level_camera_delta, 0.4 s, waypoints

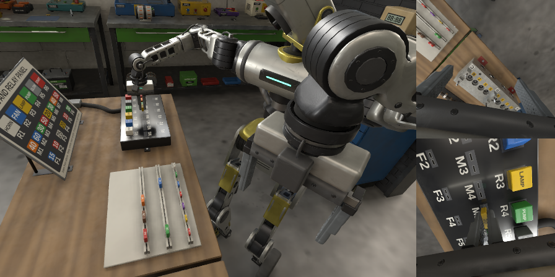R -259 577 936, 0 100 0, -96 0 -26, 8. L 123 267 198, 0 100 0, 75 0 -66, 110. Base. Camera 634, 5 62 78, 100 -8 0

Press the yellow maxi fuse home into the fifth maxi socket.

R500516501500500500492 B500500500
